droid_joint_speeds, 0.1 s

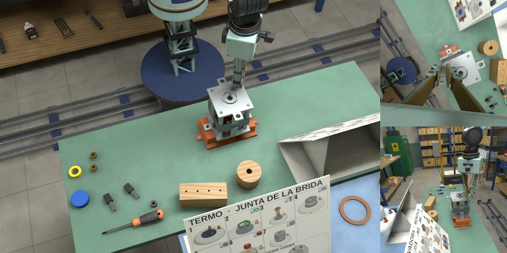R joints 0 38 109 0 33 123, 760 -1 221, 0 0 -100, 84 -55 0, 15. Torso joints 235. Base. Camera 1534 -377 1286, -52 14 -85, 30 95 -3

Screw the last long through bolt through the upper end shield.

[0.00, -0.02, 0.00, 0.00, 0.01, 0.00, 0.96, 0.000, 0.000, 0.000, 0.00]
